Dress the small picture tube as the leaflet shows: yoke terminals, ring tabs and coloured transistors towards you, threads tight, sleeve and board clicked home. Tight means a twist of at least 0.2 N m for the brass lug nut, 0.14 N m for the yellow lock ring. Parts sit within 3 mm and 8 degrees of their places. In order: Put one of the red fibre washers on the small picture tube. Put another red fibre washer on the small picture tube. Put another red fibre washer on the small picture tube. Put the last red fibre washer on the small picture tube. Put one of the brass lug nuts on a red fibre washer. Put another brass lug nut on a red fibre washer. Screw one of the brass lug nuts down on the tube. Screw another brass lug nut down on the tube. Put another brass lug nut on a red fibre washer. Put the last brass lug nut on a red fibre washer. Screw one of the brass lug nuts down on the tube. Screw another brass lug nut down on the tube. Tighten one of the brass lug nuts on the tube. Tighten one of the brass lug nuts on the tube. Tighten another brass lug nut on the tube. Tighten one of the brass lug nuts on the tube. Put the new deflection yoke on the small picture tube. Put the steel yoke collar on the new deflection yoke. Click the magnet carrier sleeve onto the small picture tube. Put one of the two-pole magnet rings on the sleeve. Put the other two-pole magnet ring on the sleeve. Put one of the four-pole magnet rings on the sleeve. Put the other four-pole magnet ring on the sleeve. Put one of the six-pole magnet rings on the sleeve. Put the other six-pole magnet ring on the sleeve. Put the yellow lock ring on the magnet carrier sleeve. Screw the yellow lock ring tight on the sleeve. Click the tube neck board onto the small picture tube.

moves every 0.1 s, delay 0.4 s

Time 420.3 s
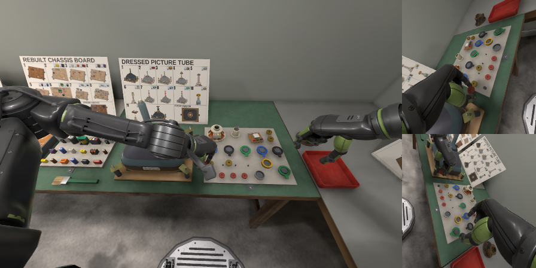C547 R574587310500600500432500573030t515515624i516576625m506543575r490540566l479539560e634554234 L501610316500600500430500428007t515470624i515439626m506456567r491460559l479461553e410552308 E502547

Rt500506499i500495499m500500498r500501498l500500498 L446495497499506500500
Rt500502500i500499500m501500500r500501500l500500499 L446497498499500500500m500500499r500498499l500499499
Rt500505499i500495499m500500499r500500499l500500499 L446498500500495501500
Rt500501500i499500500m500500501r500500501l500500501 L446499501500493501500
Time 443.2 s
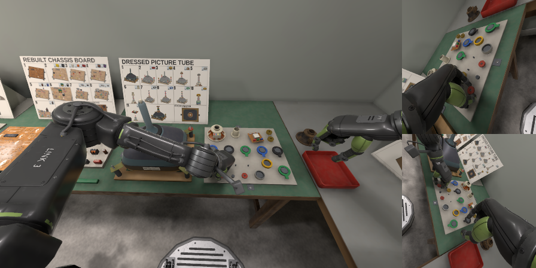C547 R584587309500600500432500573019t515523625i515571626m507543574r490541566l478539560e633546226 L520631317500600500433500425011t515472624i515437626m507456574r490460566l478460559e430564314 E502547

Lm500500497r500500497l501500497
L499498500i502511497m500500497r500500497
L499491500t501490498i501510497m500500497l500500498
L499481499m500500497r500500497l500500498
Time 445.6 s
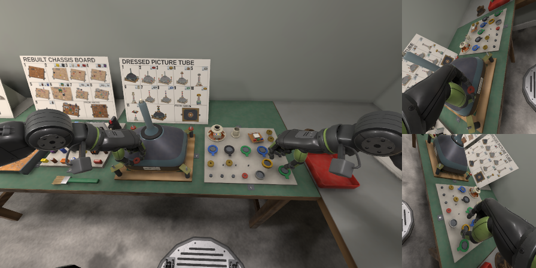C547 R558605313500600500432500573019t515523625i515571626m507543574r490541566l478539560e633566246 L446606316501600500425500434008t515470624i515438625m507455563r490457556l478458551e369554257 E502547

R488519502 L481506503500496500500
R494514500 L490507501
R498509500 L496506500500500501500
R500505500 L499503500
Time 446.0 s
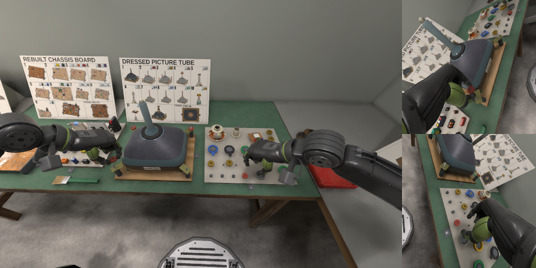C547 R544618315500600500432500573019t515523625i515571626m507543574r490541566l478539560e626582260 L428608318500600500432500427008t515470624i515438625m507455563r490457556l478458551e367557242 E502547

hold
L501500500
hold
hold
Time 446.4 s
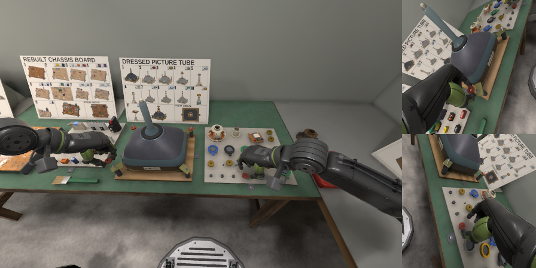C547 R541624316500600500432500573019t515523625i515571626m507543574r490541566l478539560e623588261 L423611319500600500434500425008t515470624i515438625m507455563r490457556l478458551e367558239 E502547

hold
hold
R501500500
R502500500 L502499501
hold
L501499500
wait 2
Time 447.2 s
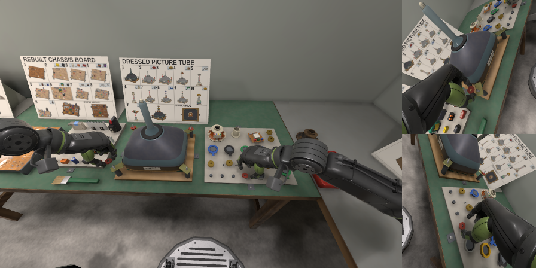C547 R541624316500600500432500573019t515523625i515571626m507543574r490541566l478539560e623588261 L423611319500600500433500425008t515470624i515438625m507455563r490457556l478458551e367558239 E502547

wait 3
L501500499
L502501498
L503502497501500499500t501492498i501510497
L503502496
L502503496
L501504498
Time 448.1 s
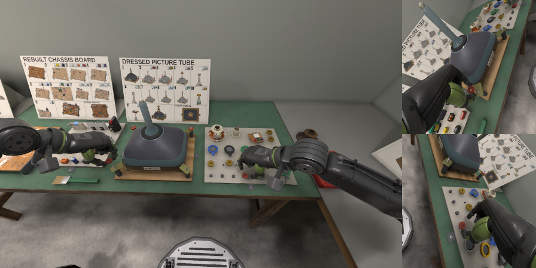C547 R542625316500600500432500573019t515523625i515571626m507543574r490541566l478539560e623587261 L424611319500600500433500425008t515470624i515438625m507455563r490457556l478458551e367558239 E502547

L500504499
L500504499
L500505500
L500504501
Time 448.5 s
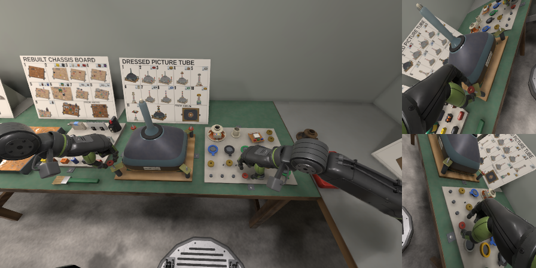C547 R542624316500600500432500573019t515523625i515571626m507543574r490541566l478539560e623587261 L425612318500600501433501425008t515470624i515439625m507455563r490457556l478458551e367558238 E502547

L501503502
L501503502
L500503501
L500504500
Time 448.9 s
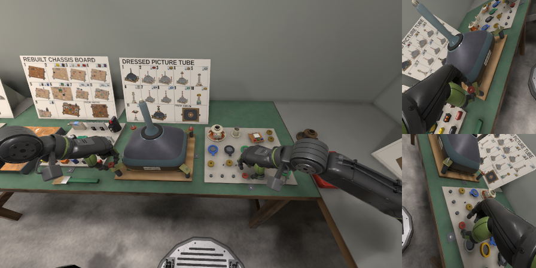C547 R541624316500600500432500573019t515523625i515571626m507543574r490541566l478539560e623587261 L425615317500600501433501425008t515470624i515439625m507455563r490457556l478458551e367558238 E502547

L501504500
L501504500
L501504499
L500504499
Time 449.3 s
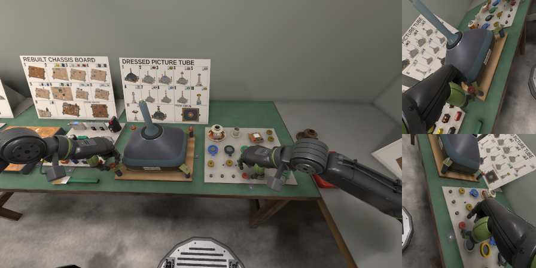C547 R541625316500600500432500573019t515523625i515571626m507543574r490541566l478539560e623587261 L425616318501600501433501425008t515470624i515439625m507455563r490457556l478458551e367558239 E502547

L500503500
L500499500
hold
hold
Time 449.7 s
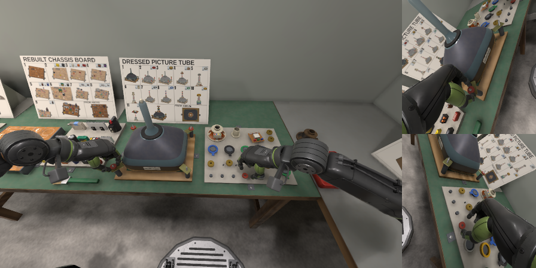C547 R541624316500600500432500573019t515523625i515571626m507543574r490541566l478539560e623587261 L425619318500600501433501425008t515470624i515439625m507455563r490457556l478458551e367558239 E502547

hold
L501499499
hold
R500501500 Lt501494499i501506498
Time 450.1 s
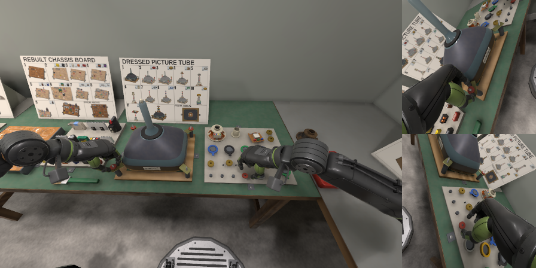C547 R542625316500600500432500573019t515523625i515571626m507543574r490541566l478539560e623587261 L425619318501600501433501425008t515470624i515439625m507455563r490457556l478458551e367558239 E502547

R499507501 Lt500498500i500502500
R499513502 Lt500501500i500499500
R499514502 Lt500503500i500497500
R500512501 Lt500505500i500494500
R500508500 Lt501505500i500493500m500499503r500501502l500501504
R500504500t500506500i500493500 L500498500t500504500m500501506r500502506l500501503
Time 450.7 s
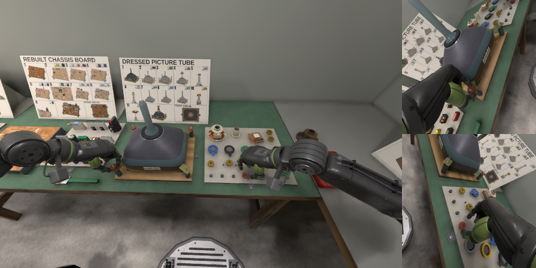C547 R541626316500600500432500573019t515523625i515571626m507543574r490541566l478539560e623588261 L425619318501600501433501425009t515471624i515439625m507455563r490457556l478458551e367558239 E502547

R500502500 L500492500t500501500i499496500m499500506r500501504l501502506
Rt500506500i500493500 L501487500i500498500m499500506r501503504l501501504
Rt500505500i500493500 L501486500m500501505r500502504l500500503
Rt500500499i501493500 L500489500m500501504l500500502
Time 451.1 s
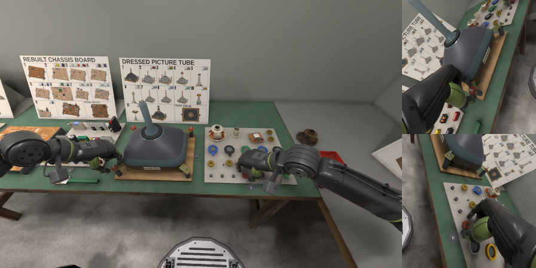C547 R541631316500600500432500573019t515523625i515571626m507543574r490541566l478539560e622590260 L425619318501600501433501425016t515475624i515433625m507455564r490457556l478459552e367558239 E502547

L500492500i500501500m500501503r500500502
Rt500507498i501493497r500500499 L501495500r500499501
Rt501514497i501490496m500500497r500500497l501500498 Lr500499501l501500501
Rt502519496i502488495 Lr500499501
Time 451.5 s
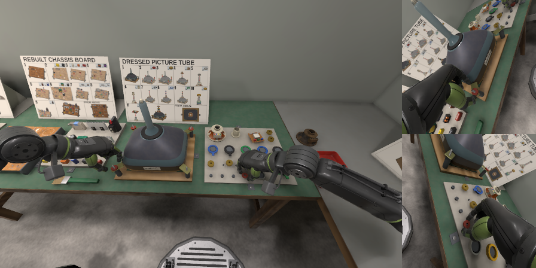C547 R541632316500600500432500573010t515528625i515562626m507543574r490541566l478539560e622591260 L425614318500600501433501425019t515477624i515429625m506456572r490461563l478460558e367558238 E502547

Rt502516496m500500497r500500497l501500497 L500499500r500499501
Rm500500497r500500497
R501498500t503513497m500500497l501500497
R501490499m500500497r500500497
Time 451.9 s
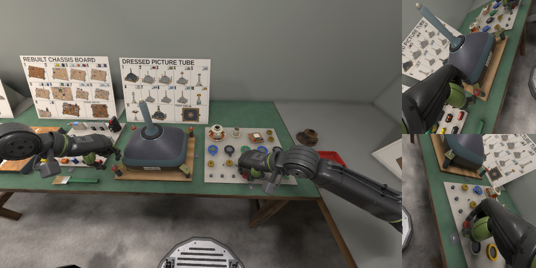C547 R541632316500600500432500573009t514528624i516560625m507544573r490541565l479539559e622591260 L425612318501600501433501425018t515477624i515429625m506457574r490460565l478461559e367558238 E502547

R500480499t503512497i502489497m500500497l500500498
R498470500i501489497m500500497r500501497l500500498
R494464500t502512497m500500497l500500498
R482460500m500500497r500501497l500501498
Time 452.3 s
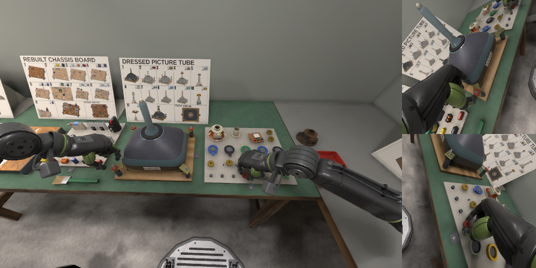C547 R541632316500600500432500573008t514530624i516560625m507544569r490540562l479539556e622590260 L425612318500600501433501425018t515477624i515430625m506457574r490460566l479460560e367558238 E502547

R469463500
R456475501i502489496m500501498r500501498
R449488501l500501499
R445494501r500501499
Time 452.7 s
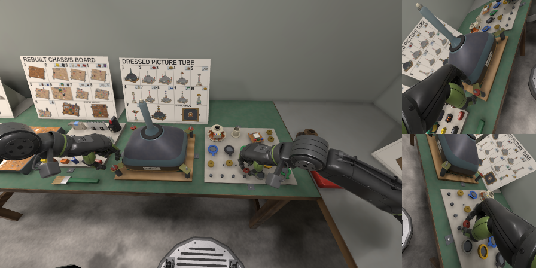C547 R540620316500600500432500573008t515529625i515560626m507544565r490541558l479539553e622587264 L425612318500600501433501425018t515477624i515430625m506457574r490460566l479460560e367558238 E502547

R445497501t502511497l500501499
R448498501
R453498500
R461500500
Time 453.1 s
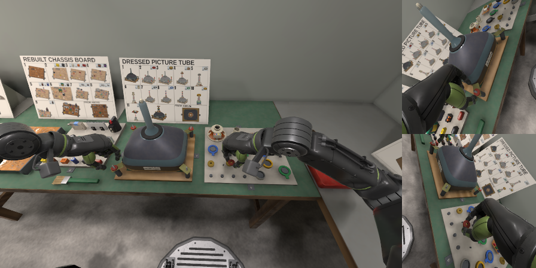C547 R522609317500600500432500573008t515529625i516560626m507545563r490542556l478541552e607591283 L425612318500600501433501425018t515477624i515430625m506457574r490460566l479460560e367558238 E502547

R469502500
R480504500i501490497
R489506500500499501500
R496506500
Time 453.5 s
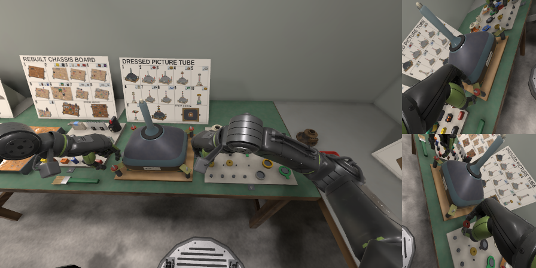C547 R497608317501600500432500573009t515529625i516560625m507545563r490542556l478541551e581593299 L425612318500600501433501425018t515477624i515430625m506457574r490460566l479460560e367558238 E502547

R500503499
R501501499
hold
hold
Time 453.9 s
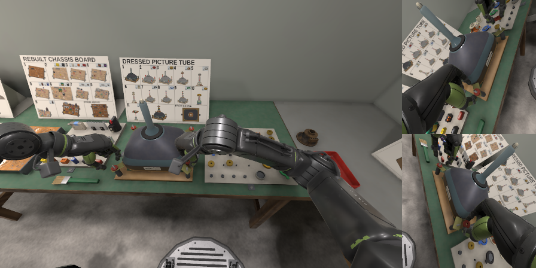C547 R490610318501600500432500573009t515529625i515560626m507545563r490542556l478541551e576594300 L425612318501600501433501425018t515477624i515430625m506457574r490460566l479460560e367558238 E502547

hold
hold
hold
R500500498
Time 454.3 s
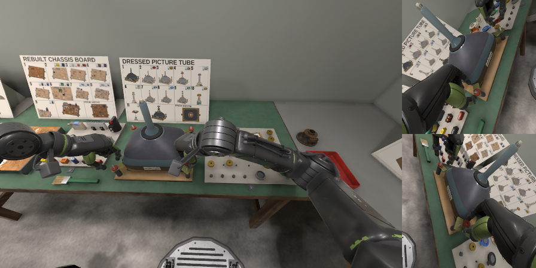C547 R489611318500600500431500573009t515529625i515560626m507545563r490542556l478541551e576595300 L425612318501600501433501425018t515477624i515430625m506457574r490460566l479460560e367558238 E502547

R499501497
R498502496501500500500
R499502496
R500503497
R501504497
R501505498
R501505499
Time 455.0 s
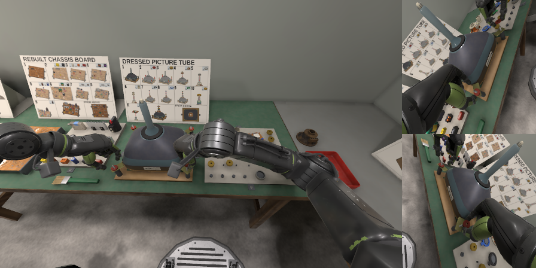C547 R488612317500600501431500573009t515529625i515560626m507545563r490542556l478541551e575596300 L425612318501600501433501425018t515477624i515430625m506457574r490460566l479460560e367558238 E502547

R501504501
R501503502
R501503502
R501503501
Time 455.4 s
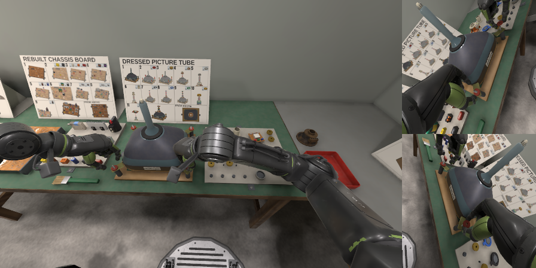C547 R488614316500600501431500573009t515529625i515560626m507545563r490542556l478541551e575597299 L425612318501600501433501425018t515477624i515430625m506457574r490460566l479460560e367558238 E502547

R501504500
R501504500
R501505499
R501504499
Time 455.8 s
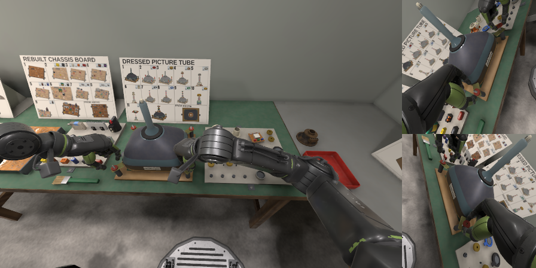C547 R488616316500600501431500573009t515529625i515560626m507545563r490542556l478541551e576598298 L425612318501600501433501425018t515477624i515430625m506457574r490460566l479460560e367558238 E502547

R500504499
R500503499
R501499499
hold
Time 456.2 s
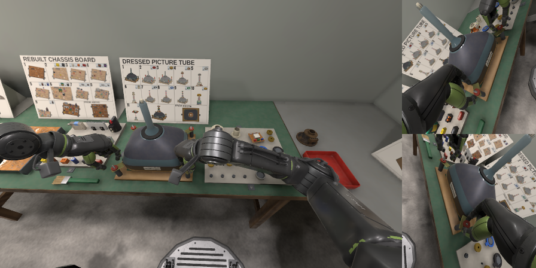C547 R488618317500600501431500573009t515529625i515560626m507545563r490542556l478541551e576599297 L425612318501600501433501425018t515477624i515430625m506457574r490460566l479460560e367558238 E502547

hold
hold
hold
hold
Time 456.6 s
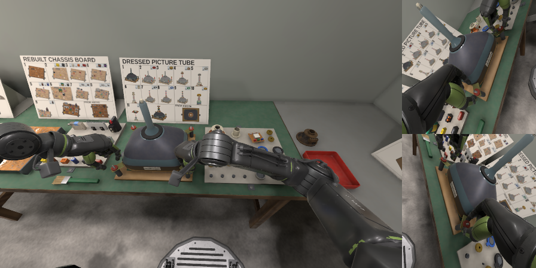C547 R488619316500600501431499573009t515529625i515560626m507545563r490542556l478541551e576599297 L425612318500600501433501425018t515477624i515430625m506457574r490460566l479460560e367558238 E502547

Rt501510498i501492498 Lt500501500i499499500
Rt500504499i500496499
Rt500499500i500501500 Li500499500
Rt500497500i500503500 Lt500501500
Rt501496500i500505500
Rt500494500i499509500m500499504r500500503l500499503
Rt500497500i499509500r500499504
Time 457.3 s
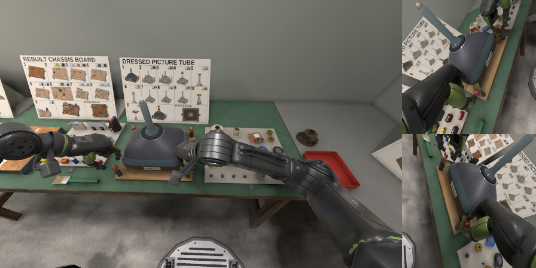C547 R488619316500600501431499573009t515529625i515561626m507545563r490542556l478541551e576599297 L425612318501600501433501425020t515477624i515429625m506457574r490460566l479460560e367558238 E502547

Rt500499500i500507499m499499508r500498507l501498506
Rt500501500i500503500m499499507l501499503
Ri500500499m499500506r500500504
Ri500499500m500500502r500500502l500500502
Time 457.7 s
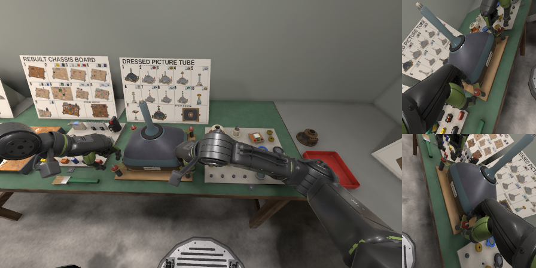C547 R488619316500600501431500573018t515523625i515568626m507544565r490542557l478541552e576599297 L425612318501600501433501425020t515478624i515428625m506457574r490460566l479460560e367558238 E502547

Rm500500502r500500502l500500503
Rt500498500i500501501m500500502l500500502
R501493500r500500502l500500502 L502492499
R501484499 L505484499
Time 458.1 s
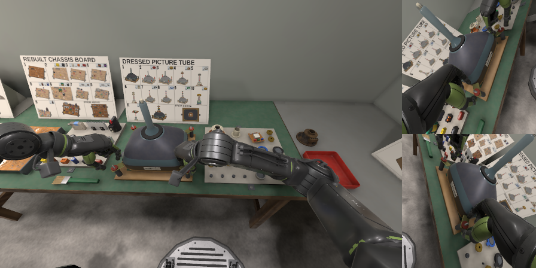C547 R488619316500600501431499573019t515524625i515571625m506543572r490541563l479539556e576599297 L425612318501600501433501425020t515478624i515428625m506457574r490460566l479460560e367558238 E502547

R503474499 L515480498500502500500
R507468498 L527481497500504500500
R520469498 L539487496500507501500
R536473497 L550494495500508501500
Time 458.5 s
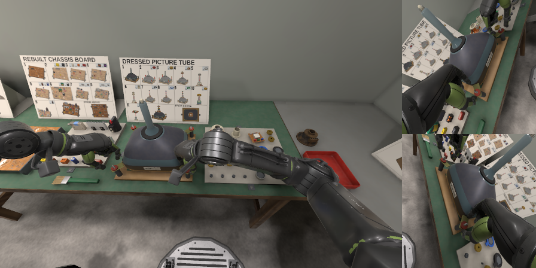C547 R488616316500600501431499573021t515522625i515572626m506543574r490541566l478539559e576598298 L426609318500600501434501425020t515478624i515428625m506457574r490460566l479460560e367557238 E502547

R548480496 L556499494499509500500
R552486496 L557499494499509500500
R553489496 L556499494500509500500e517490551
R553489495 L556499494500509500500
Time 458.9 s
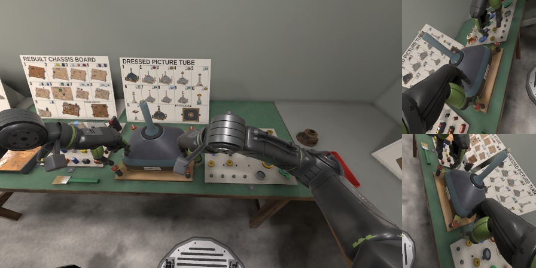C547 R494605316500600501431499573021t515522625i515572626m506543574r490541566l478539560e577593301 L438604317500600501428501431020t515478624i515428625m506457574r490460566l479460560e368556245 E502547

R553489495 L556499496500504500500
R553489495 L556499497500497500500
R553489495 L556500500501491500500
R552489495 L555501504501487499500
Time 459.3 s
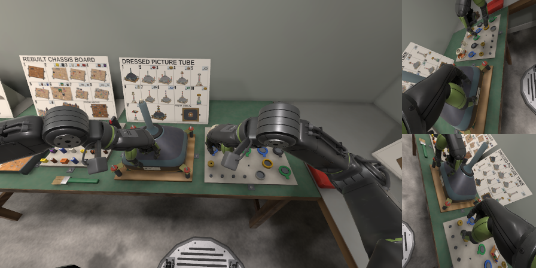C547 R516598314500600501431499573021t515522625i515572626m506543574r490541566l478539560e596589293 L462604314500600500419500441020t515478624i515428625m506457574r490460566l479460560e372553266 E502547

R552489495 L552505513500487499500e554497546
R552489495499501499500 L547509522500490499500
R549489496 L538517524501493500500
R544490496 L529527522501495500500
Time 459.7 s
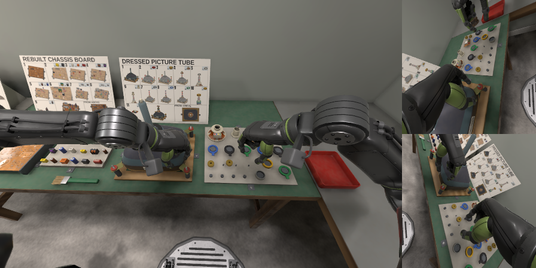C547 R539594312500600501431499573021t515522625i515572626m506543574r490541566l478539560e616584277 L486604314499600500423499436020t515478624i515428625m506456574r490460566l479460560e388550291 E502547

R536491496e516457451 L520530517
R529492497e509455459 L512527512
R520494498 L505521507
R513497498500499500500 L501515503
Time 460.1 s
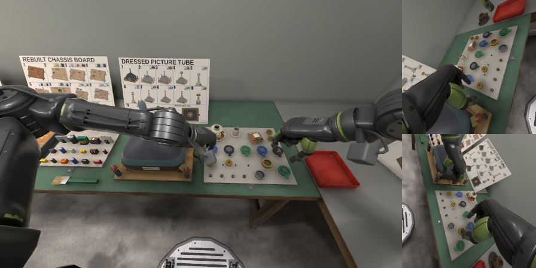C547 R561589311500600500432500573021t515522625i515572626m506543574r490541566l478539560e630573254 L505610323499600500433499426020t515478624i515428625m506456574r490460566l479460560e410551307 E502547

R508497499 L500509501
R504498499 L499505500
R501499499 L499502500
hold
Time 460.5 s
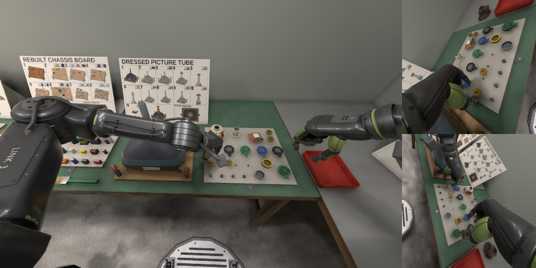C547 R573587310500600500432500573021t515522625i515572626m506543574r490541566l478539560e634553235 L511622328499600500433499425020t515478624i515428625m506456574r490460566l479460560e418560311 E502547

L499499499
hold
hold
hold
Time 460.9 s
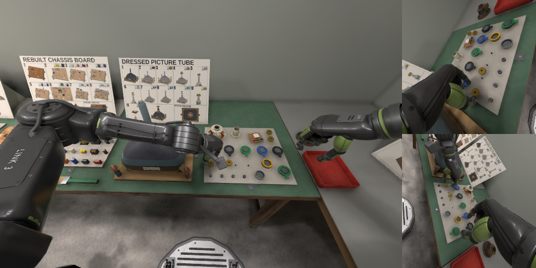C547 R575587310500600500431500573021t515522625i515572626m506543574r490541566l478539560e634551233 L511624328499600500433500425020t515478624i515428625m506456574r490460566l479460560e418561311 E502547

hold
hold
R497498499 L498499499
hold
L498499499
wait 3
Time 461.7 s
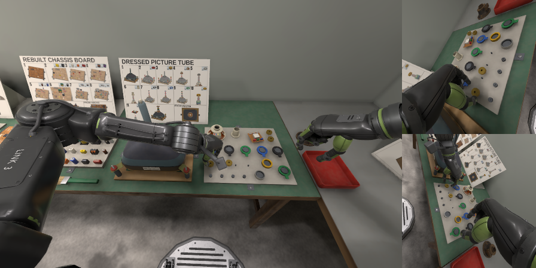C547 R574587310500600500431500573021t515522625i515572626m506543574r490541566l478539560e634551233 L510624328500600500433500425020t515478624i515428625m506456574r490460566l479460560e418561311 E502547

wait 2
L499507501
L499513503
L499515502
L500511501500500499500
L500508500
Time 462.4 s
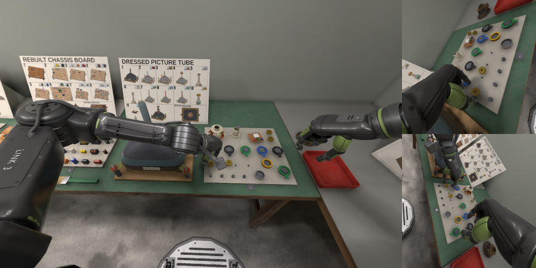C547 R574587310500600500431500573021t515522625i515572626m506543574r490541566l478539560e634552233 L510625328499600500434500425020t515478624i515428625m506456574r490460566l479460560e418562311 E502547

L499504499t500495500i499505500
L499502499
Lt500495500i500505500
Lt500496500i500506500
